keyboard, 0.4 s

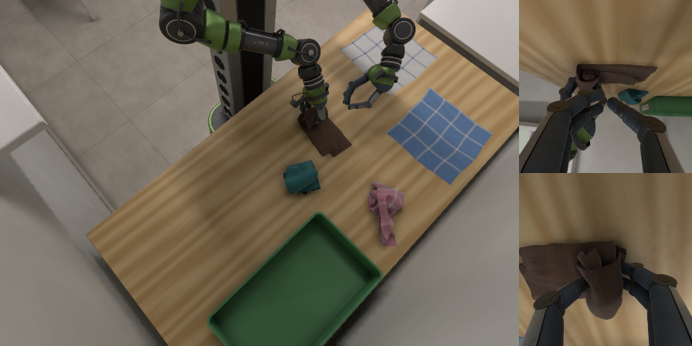R 183 945 536, 7 99 -10, -53 12 84, 25, tips 0 -21 144, 12 22 146, -12 21 146. L 296 878 546, -69 61 -39, 49 0 -87, 4, tips 0 11 146, 12 -10 147, -12 -10 147. Base. Camera 1750, 1 94 33, 100 -1 0

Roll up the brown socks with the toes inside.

R> a1 w2 x25 thumb 0 2 1 index 0 -3 1 middle 0 -3 0
